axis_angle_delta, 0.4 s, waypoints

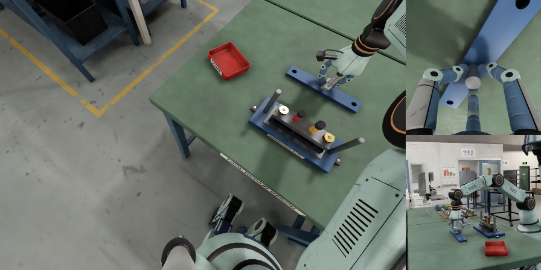R 601 145 31, 0 -1 -100, 100 1 0, 18, tips 0 -17 146, 14 8 146, -15 8 146. Base. Camera 26 245 534, 28 22 -93, 62 -78 0

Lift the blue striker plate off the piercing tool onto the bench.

rotation: 0.36 -0.93 0.01 0.5; gripper: 2.1; thumb: 0.0 -0.3 0.0; index: 0.2 0.1 0.0; middle: -0.3 0.1 0.0
base: -0.1 0.0 0.0
